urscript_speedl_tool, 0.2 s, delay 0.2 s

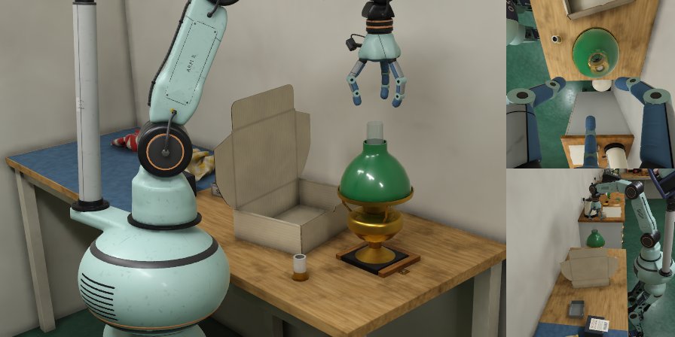R 270 384 1649, 0 100 -1, 99 0 13, 83, tips 0 -50 147, 43 25 147, -43 25 147. Base. Camera 1592, -2 31 95, 100 5 0

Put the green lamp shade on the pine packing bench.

speedl(in_tool([0.000, 0.000, 0.000, 0.00, 0.00, 0.00]), a=5)
rq_move(104)
set_thumb([0.000, 0.000, 0.000])
set_index([0.000, 0.000, 0.000])
set_middle([0.000, 0.000, 0.000])
set_base([0.051, 0.025, 0.04])
